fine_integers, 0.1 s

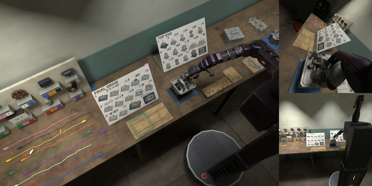R 473 71 191, -3 6 -100, 47 88 4, 10, tips 14 23 90, 15 55 92, 5 36 62, -8 34 55, -18 33 49. Base. Camera -44 699 1407, 44 -20 -88, -49 -87 -5
47343,7091,19060,-7487,-30087,-839,1030,1426,2295,9040,1461,5523,9155,518,3647,6197,-800,3366,5532,-1819,3315,4942,0,0,0

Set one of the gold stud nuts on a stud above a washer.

47385,7059,20623,-7482,-30086,-845,1031,1434,2226,9048,1504,5474,9155,516,3641,6198,-801,3365,5489,-1815,3320,4987,0,14,1
